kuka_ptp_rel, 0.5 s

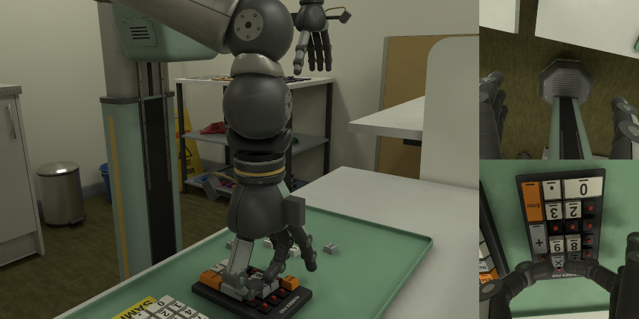R joints 85 51 -110 60 -66 10 18, 584 -489 33, 1 3 -100, 12 99 3, 10, tips 0 -15 129, 23 86 142, 0 12 131, -23 83 143. L joints 127 27 -110 128 -68 24 -81, 399 95 276, 0 0 -100, 0 -100 0, 126, tips 0 76 145, 23 -74 147, 0 -74 147, -23 -74 147. Torso joints 705. Base. Camera 799 -882 327, -51 81 -27, 85 53 -2

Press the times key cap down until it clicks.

R: PTP_REL {A1 0.14, A2 0.66, A3 1.61, A4 1.88, A5 -0.66, A6 0.68, A7 1.39}
R: GRIP(17.4)
R: SET_thumb({thumb_x 0.0, thumb_y -2.6, thumb_z 0.0})
R: SET_index({index_x 0.0, index_y 9.9, index_z -7.5})
R: SET_middle({middle_x 0.0, middle_y 3.4, middle_z 0.0})
R: SET_ring({ring_x 0.0, ring_y 16.7, ring_z -11.3})
